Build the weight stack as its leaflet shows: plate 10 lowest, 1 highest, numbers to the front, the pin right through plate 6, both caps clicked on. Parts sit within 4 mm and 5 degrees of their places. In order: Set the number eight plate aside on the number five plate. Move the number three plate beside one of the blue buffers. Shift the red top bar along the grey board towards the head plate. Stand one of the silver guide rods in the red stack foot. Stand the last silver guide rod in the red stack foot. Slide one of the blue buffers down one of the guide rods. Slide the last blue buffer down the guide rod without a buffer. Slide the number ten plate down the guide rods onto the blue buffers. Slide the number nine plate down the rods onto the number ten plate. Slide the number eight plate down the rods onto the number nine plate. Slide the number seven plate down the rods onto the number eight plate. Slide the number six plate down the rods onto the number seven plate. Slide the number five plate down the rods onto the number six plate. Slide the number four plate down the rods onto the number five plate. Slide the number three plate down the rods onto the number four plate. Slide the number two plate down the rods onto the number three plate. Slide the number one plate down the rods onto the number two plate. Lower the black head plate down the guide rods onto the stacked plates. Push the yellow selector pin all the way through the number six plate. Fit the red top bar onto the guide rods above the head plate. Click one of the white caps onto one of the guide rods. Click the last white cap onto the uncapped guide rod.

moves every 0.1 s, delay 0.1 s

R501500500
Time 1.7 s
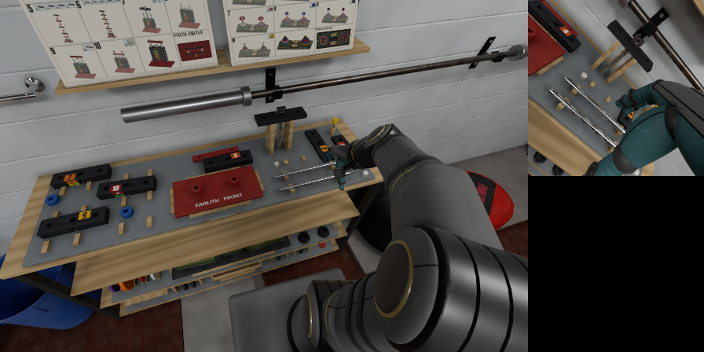C550 R550624357500600500475500597081t513490603i518589604m503590605e537550262 E486550

R501497500
R501490500e500491500
R501480500e500482500
R501471501e500474500
R501468500e500471499
R501470500e500471500
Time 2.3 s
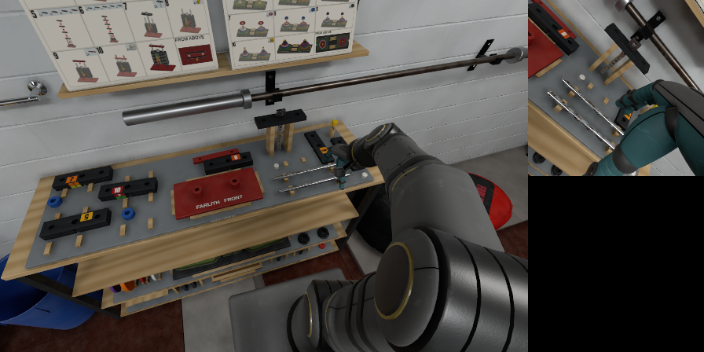C550 R550623357500600500475500597081t513490603i518589604m503590605e537550262 E486550

R501477500e500473502
hold
hold
hold
hold
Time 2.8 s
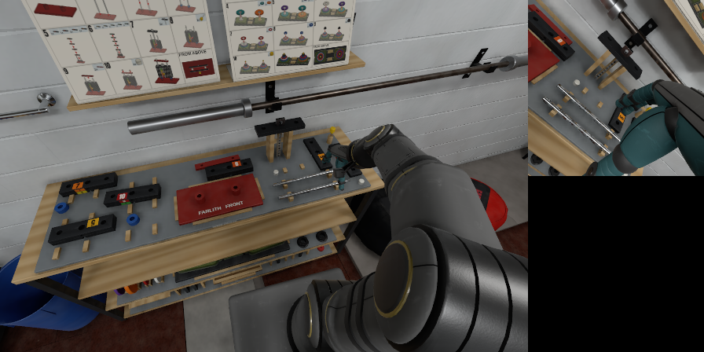C550 R550624357500600500475500597081t513490603i518589604m503590605e537550262 E486550

hold
E513507
E535519
E556529
E558530
E541521
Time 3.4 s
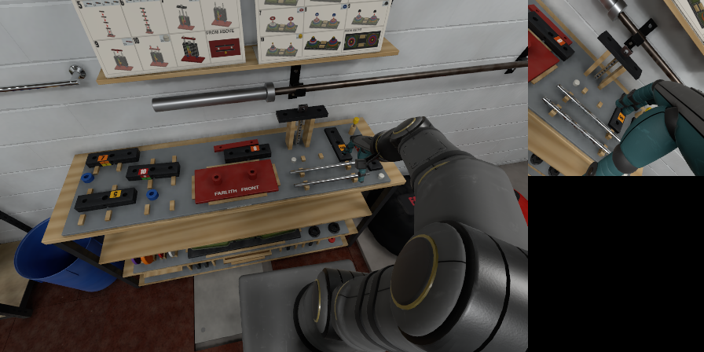C554 R566623350500600500489500599081t513490603i518589604m503590605e541548258 E494554

hold
hold
hold
hold
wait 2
R502504508t500504501i500497501m500496500
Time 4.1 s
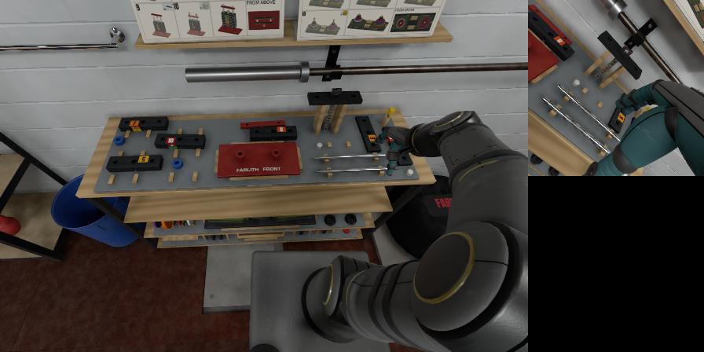C557 R578622343500600500500500600081t513490603i518589604m503590605e543548255 E500557

R502510518499501500500t500509501i500491501m500491500
R501518531497502498500t500507501i500493501m500499500
R500524541494504497500t500518503i500488502m500493500
R498531547492506496500t500503500i500499500m500496500
R495537550491507495500t500502500i500498500
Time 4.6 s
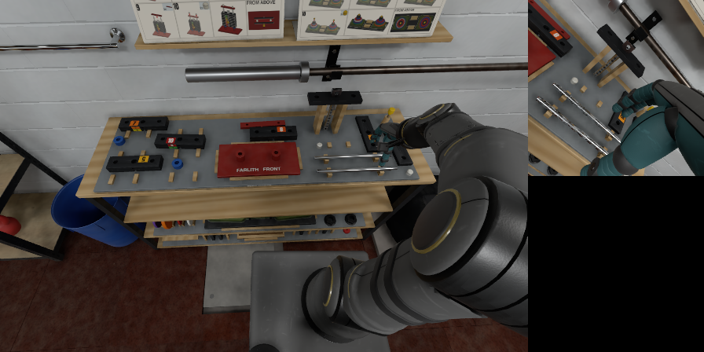C557 R579627352502600496502504600065t513503606i518578606m503583605e545547263 E500557

R490542546t500496498i500501499m500497500
R485545540496503497500t500503500i500498500m500497500
R481545530501500499500t501522499i499486500m500491499
R478545520504498501500t500503500i500499500m500498500
R477541509507496503500t500494499i500503499m500501500
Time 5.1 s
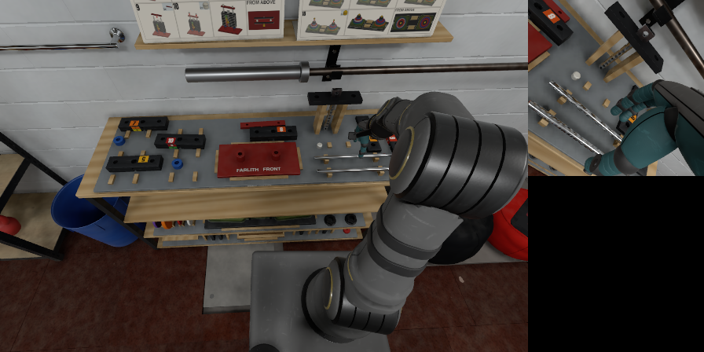C557 R574644368505599488508511599048t513512605i517571606m503574605e548551285 E500557

R477537499507496504500
R479530490507496504500
R480525483506496503500
R482520479505497503500
R484514478
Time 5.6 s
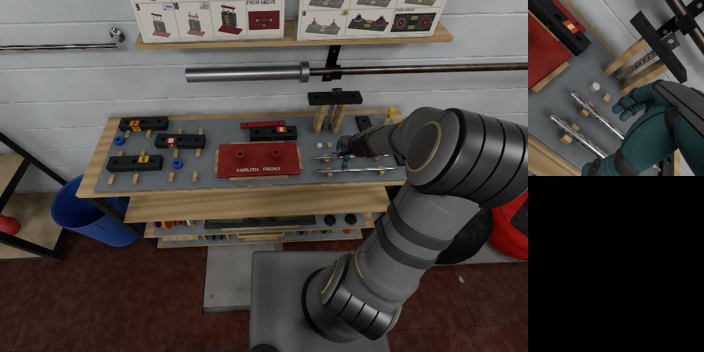C557 R565658367502600497502503600063t513501604i518577605m503577605e556553289 E500557

R486510481502498502500
R491505487
R495502493501499501500
hold
hold
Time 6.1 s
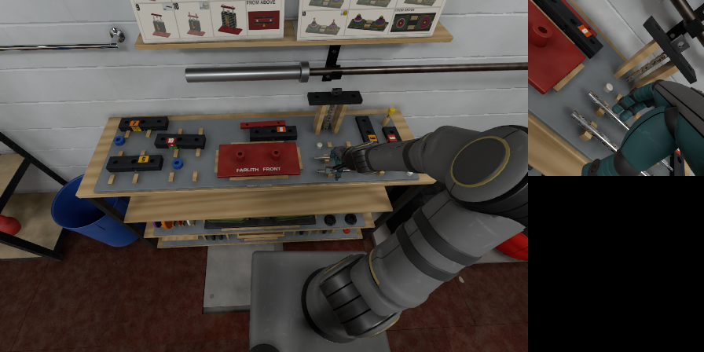C557 R560661361500600500500500600064t513501604i518577605m503577605e567555284 E500557

hold
hold
hold
hold
R502499500
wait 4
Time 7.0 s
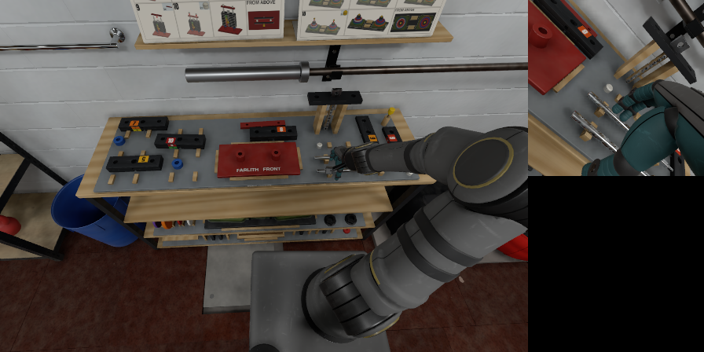C557 R560661361500600500500500600064t513501604i518577605m503577605e568555284 E500557

B506497502
B518492508
B533486514
R502501503 B541483517
B541483516
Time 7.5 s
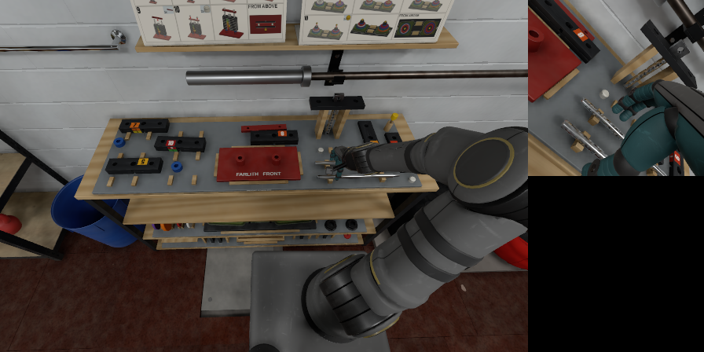C557 R561661362500600500500500600064t513501604i518577605m503577605e567555282 E500557

B531487513
hold
hold
hold
hold
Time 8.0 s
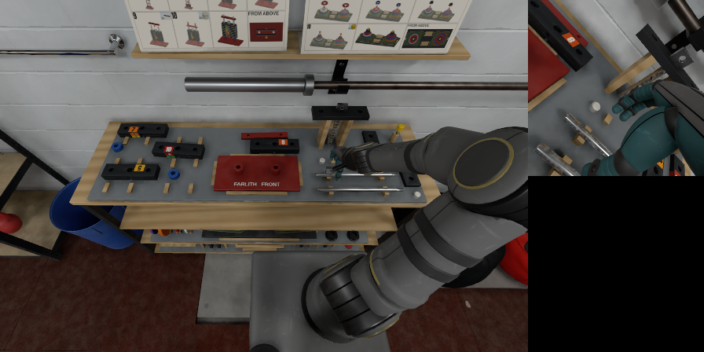C557 R560661361500600500500500600064t513501604i518577605m503577605e567555284 E500557

hold
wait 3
R500500500
hold
hold
hold
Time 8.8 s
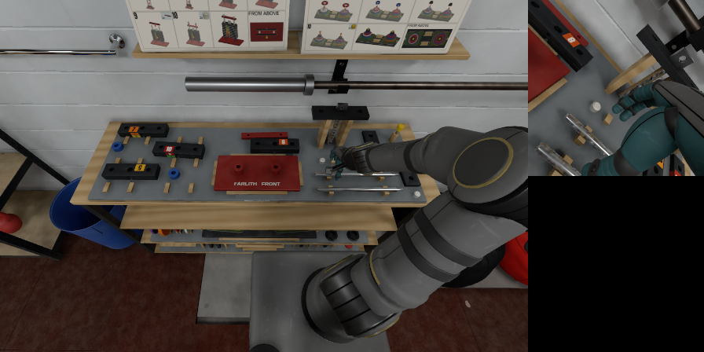C557 R560661361500600500500500600064t513501604i518577605m503577605e567555284 E500557

R494501505t500498500i500502500m500502500
R485504510
R475507518m500502500
R466509524501501500500
R459509532
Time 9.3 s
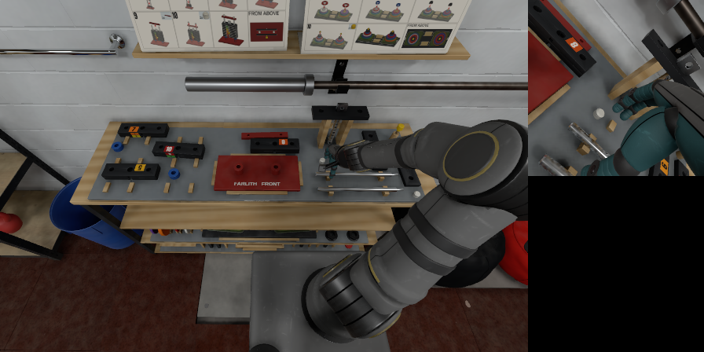C557 R555663365500600500500500600067t513499604i518579605m503579605e566556287 E500557

R454508538502501499500e486515538
R452507543e482518540
R452506546e481521540
R454505548500500500500e480524539
R457504549e482527537
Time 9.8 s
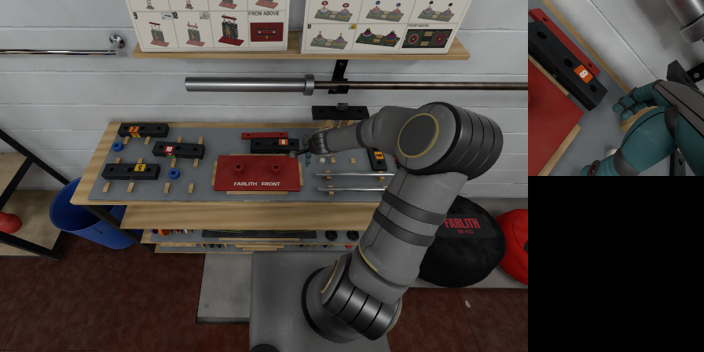C557 R537666380500600501501499600068t513499604i518579605m503579605e561562301 E500557

R461503547499499501500e487529534
R467502543
R474501536
R481501528500500500500
R488500518
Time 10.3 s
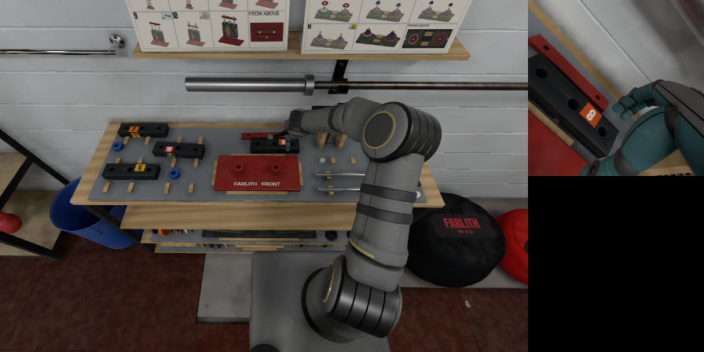C557 R523668397500600499500501600068t513499604i518579605m503579605e555572314 E500557

hold
hold
hold
hold
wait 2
R498505504
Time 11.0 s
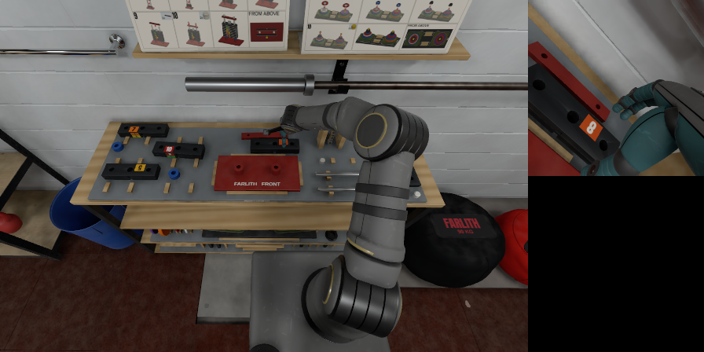C557 R521668400500600500500500600068t513499604i518579605m503579605e554576317 E500557

R494513510501500500500
R490523517
R487531522
R487536522501500500500
R489538520
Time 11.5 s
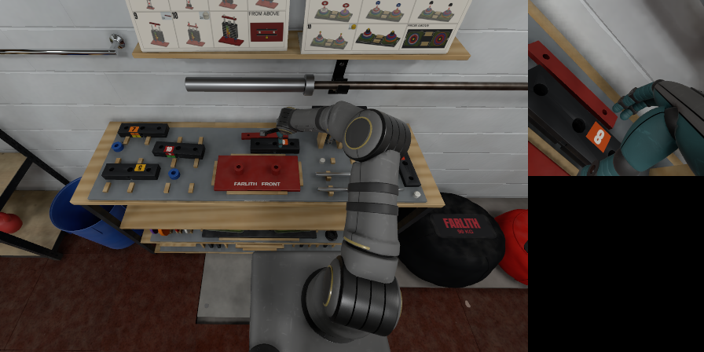C557 R518674405500600500500500600068t513499604i518579605m503579605e552582321 E500557

R492536514
R495531508
R498526503
R499520501501500500500
R500513500
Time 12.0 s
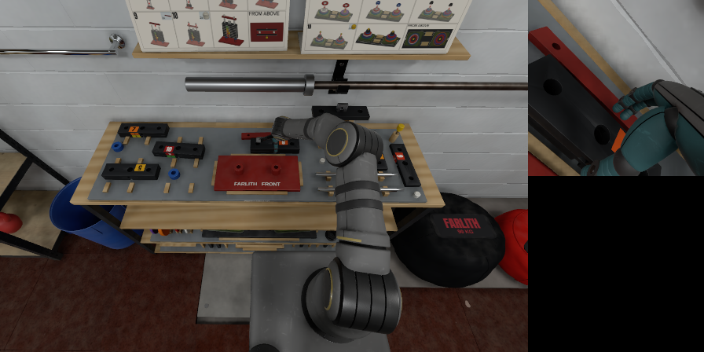C557 R515688410500600500501500600068t513499604i518579605m503579605e547595327 E500557

hold
hold
hold
hold
Rt500506500i500494500m500494500
Rt500512500i500488500m500489500
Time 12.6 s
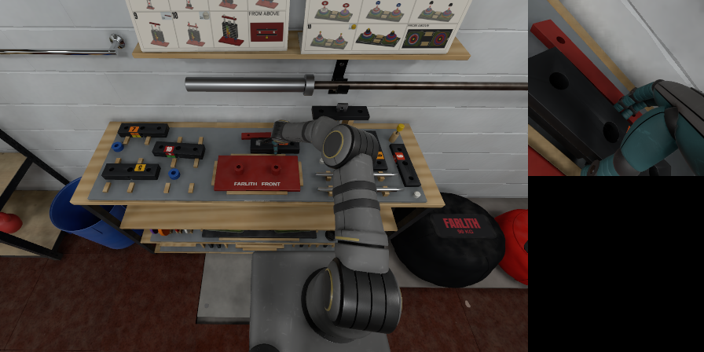C557 R515691410500600501500499600067t513499604i518579605m503579605e546597327 E500557

Rt500513500i500488500m500488500
Rt500512500i500488500m500488500
Rt500507500i500496500m500498500
Rt501523497i500487499m500494499
Rt502538490i500477495m500489497
Rt503542487i500474493m500486496
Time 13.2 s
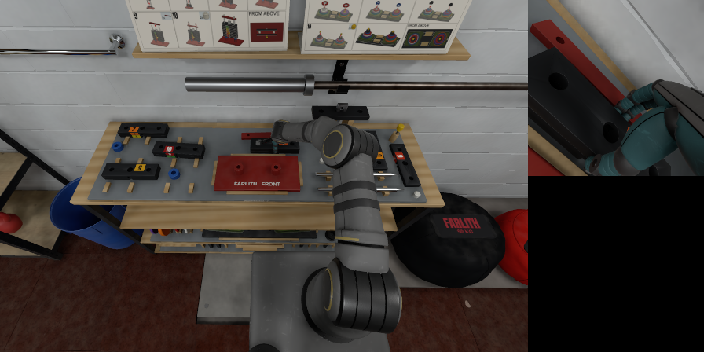C557 R515691410500600501501499600049t514508605i517569605m503571606e546597327 E500557

Rt502542486i500472493m500483496
Rt502542486i500472493m500482496
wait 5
R500496499
hold
hold
hold
R501492499
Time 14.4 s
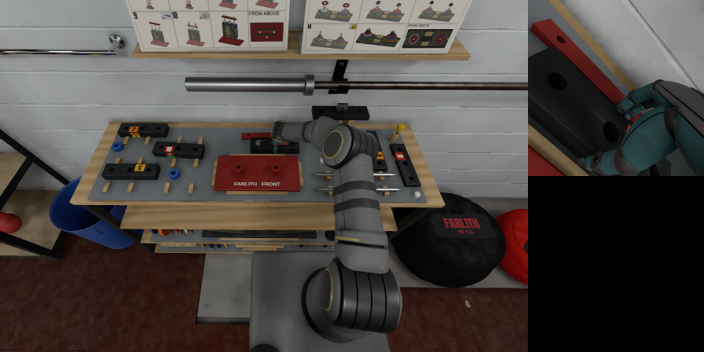C557 R515691410501600501501499600047t514509605i518568605m504571605e546597327 E500557

R501488499t501542485
R501483499
R501478499
R498475497
R493470495
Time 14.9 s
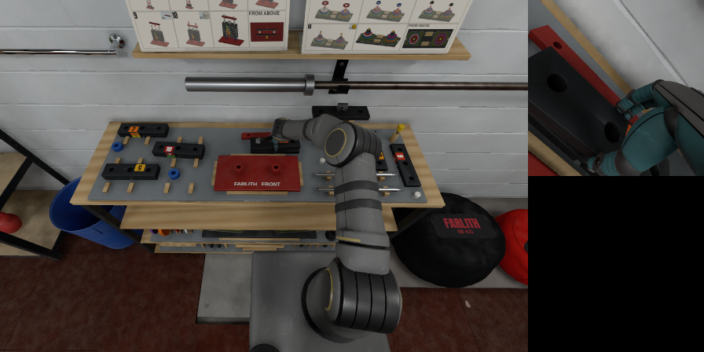C557 R515688410501600501501499600047t511510604i518567605m504571605e547595326 E500557

R485471490
R476473485
R466478479
R457481474t505542486
R450483470
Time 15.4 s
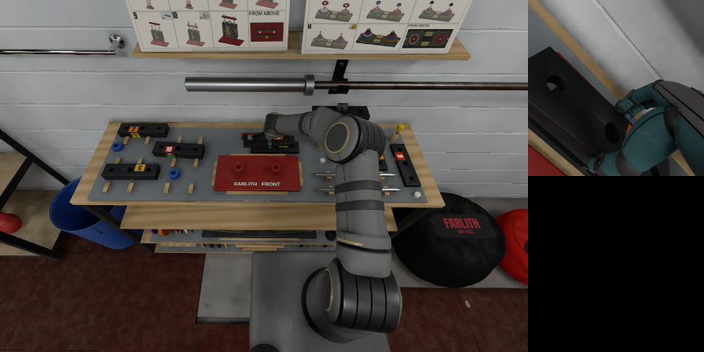C557 R506679406500600501500499600047t511510604i518567605m504571605e545588324 E500557

R445485467
R443487466
R442488467
R447489470
R453489474t506542486
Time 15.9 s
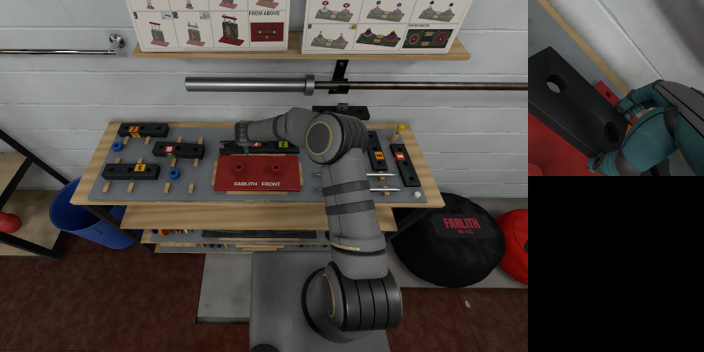C557 R485676394501600501501499600047t511509604i518567605m504571605e535584322 E500557

R462490478
R470491483
R481492488
hold
hold
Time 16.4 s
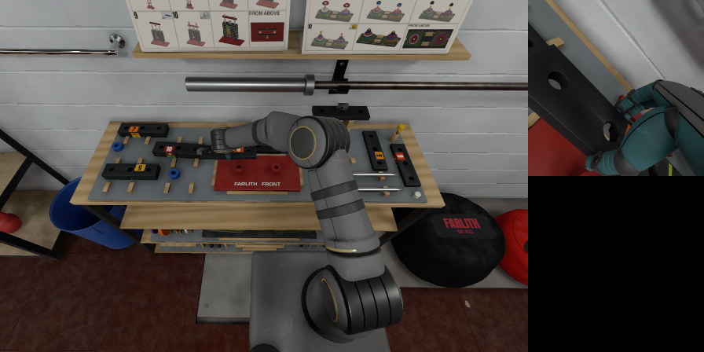C557 R472674387501600501501499600047t514509604i518567605m504571605e528584320 E500557

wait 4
R502496498
hold
hold
hold
R501495499 B500501500
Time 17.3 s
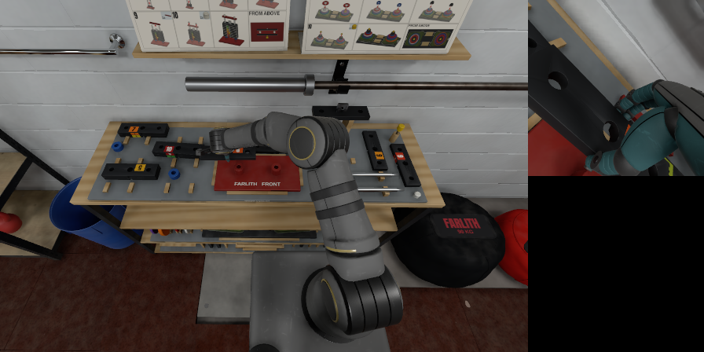C557 R471674386501600501500499600047t514509604i518567605m504571605e527584320 E500557

B502507500
B506519500
B510533500
B513546500
B515555500
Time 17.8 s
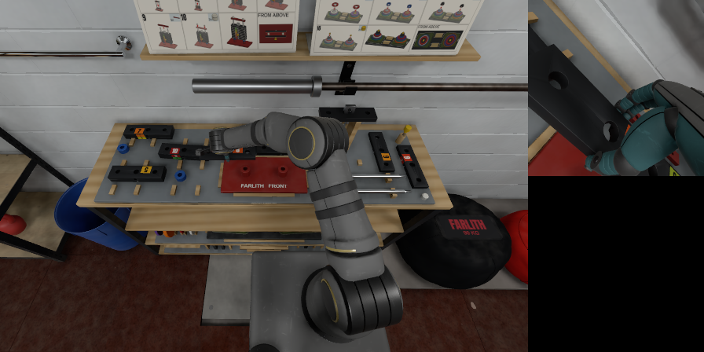C557 R471674386500600501500499600047t514509604i518567605m504571605e529584320 E500557

B517561500
B518562499
Rt502543486 B517560499
B516555500
B513546500
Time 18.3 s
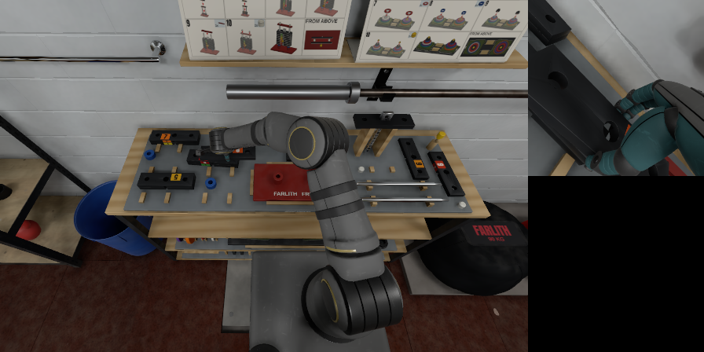C557 R472674386501600501501499600047t514509604i518567605m504571605e530584319 E500557

B510534500
B505520500
hold
hold
hold
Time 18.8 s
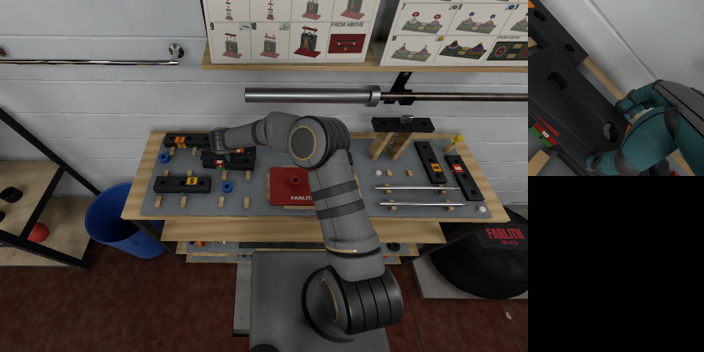C557 R472674386501600501501499600047t513509604i518567605m504571605e528583320 E500557

hold
hold
hold
hold
R492495494
